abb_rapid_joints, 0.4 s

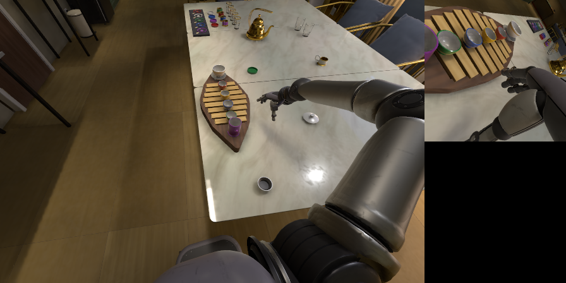R joints 132 54 13 80 -43 -21 -16, 567 -385 160, 0 0 -100, 99 11 0, 81, tips 13 -14 102, 20 106 95, 3 96 104, -11 95 101. Torso joints 762. Base. Head -15 55. Camera 121 -19 674, 55 -15 -82, -26 -97 0
MoveAbsJ [132.2,54.2,12.7,80.3,-43.1,-21.4,-16.4], vmax, fine, tool0;
g_MoveTo 80.6;
Set_thumb [12.8,-13.7,102.0];
Set_index [19.8,106.0,95.4];
Set_middle [3.1,95.8,104.3];
Set_ring [-10.6,95.0,101.0];
Set_torso [761.5];
Set_base [0.0,0.0,0.0];
Set_head [-15.0,54.9];

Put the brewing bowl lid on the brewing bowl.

Set_thumb [12.2,-14.1,101.6];
Set_index [19.6,106.4,95.0];
Set_middle [3.1,96.1,104.3];
Set_base [-19.9,-116.9,3.2];
